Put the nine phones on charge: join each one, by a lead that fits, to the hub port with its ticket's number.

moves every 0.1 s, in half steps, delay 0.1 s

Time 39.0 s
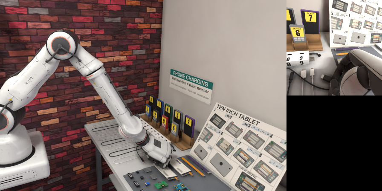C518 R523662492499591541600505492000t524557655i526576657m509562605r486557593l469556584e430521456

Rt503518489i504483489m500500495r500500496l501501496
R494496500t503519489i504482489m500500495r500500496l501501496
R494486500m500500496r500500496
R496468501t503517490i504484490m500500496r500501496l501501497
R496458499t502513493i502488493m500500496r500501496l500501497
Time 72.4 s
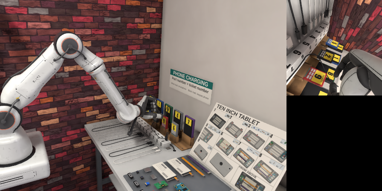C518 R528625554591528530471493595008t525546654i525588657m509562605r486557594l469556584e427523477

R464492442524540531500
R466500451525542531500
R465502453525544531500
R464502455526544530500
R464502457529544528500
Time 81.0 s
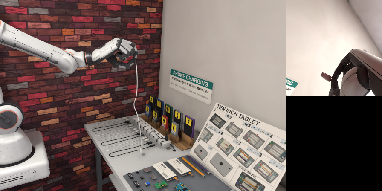C518 R493539507589543516541410511000t523557655i526575657m510564589r486561580l469559572e346503432

R501482509453490470500
R500484506451490469500
R500486506451490469500
R500488506453490470500
R500488506453490470500
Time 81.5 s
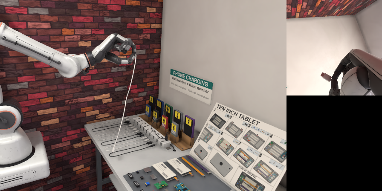C518 R493534508597523509516415551000t523557655i526575657m510564589r486561580l469559572e345503435

R500486506452490472500
R502488507452492472500
R502490507451492469500
R502500507451490471500
R504512508450488473500
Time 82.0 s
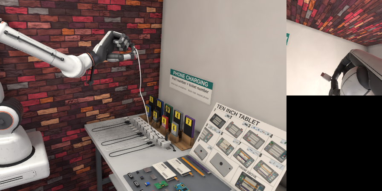C518 R493530511599499510491447584000t523557655i526575657m510564589r486561580l469559572e345502439

R510534509452486480500
R515566511453486489500
R525592514459486497500
R538602519469488505500
R553600524477490512500
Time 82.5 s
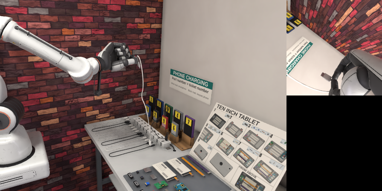C518 R495543515596490525474491596000t523557655i526575657m510564589r486561580l469559572e353499445

R567594533483490513500
R572588536487490513500
R572588536489490513500
R563596533491492514500
R548602526493494515500
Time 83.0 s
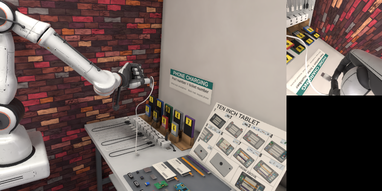C518 R513570524594505534465503594000t523557655i526575657m510564589r486561580l469559572e385499452

R533610521494496517500
R522614516496498520500
R515616513496498520500
R510616514496498520500
R506616513496500518500
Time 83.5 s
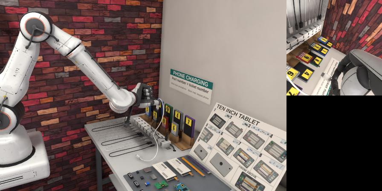C518 R523601530590521537461503592000t523557655i526575657m510564589r486561580l469559572e410507459

R503616511496500518500
R506608515497498516500
R520592517497498510500
R529572520498500506500
R534552519
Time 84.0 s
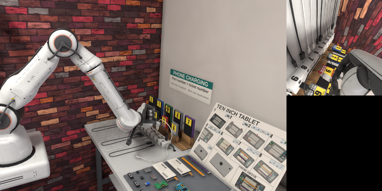C518 R527635535586535538459501591000t523557655i526575657m510564589r486561580l469559572e431524466

R525528514
R511510506
hold
Rt504519489i503483490r500501499
Rt504515492i503487493m500501499r500501498l500501499
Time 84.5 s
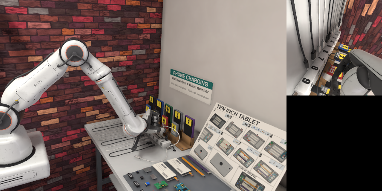C518 R532641538585536537460500592000t523557655i526575657m510564589r486561580l469559572e435528468

Rt503510494i502491495m500501498
R500498500494510500500m500500499
R499500502485526499500t502511494l501499500
R497504503481534500500t503512494i500491495r500500501
R495504503482532503500t504513493i501489494m500500501l501499501
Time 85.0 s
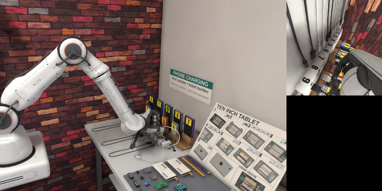C518 R532641538588538528468505595000t523557656i528574656m510564588r486562578l468560571e432526470

R494506500486522504500t504514493
R494506498t504514492i501488493m500500502r500500501l501500501
R497504497t504515492r500499501l501500501
R499502497t504516491i502487492m500499502
R499502497t504513493i502490494m499500500r499500500
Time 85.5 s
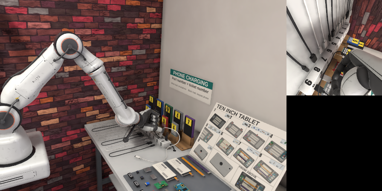C518 R532643537591541510483514598000t522557656i527574656m510564590r486561580l469559573e427523475

Rt504510495i502492496r499501499
Rl500500499
Rt503509495i501493496r500500499
Rt503506497i500496498m500499501r500499501l501499501
R501498503m500499504r500498504l501499504
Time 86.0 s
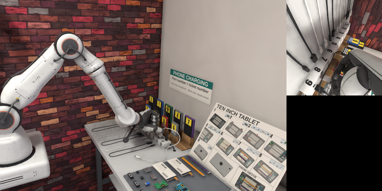C518 R532643537591541510483513598000t522557656i527574656m509564590r485561580l468559572e428523475

R504494506m500499505r500498505l501498505
R509492511m500499505r500499504
R511494516
R513498517
R511500516
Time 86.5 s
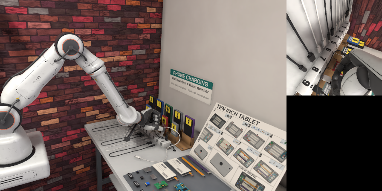C518 R534643540591541510483514598000t522557656i527574657m509562596r486559585l469557577e428524476

R507498511
hold
Rm500500502r500500501l501500501
hold
hold
R499498496508496501500
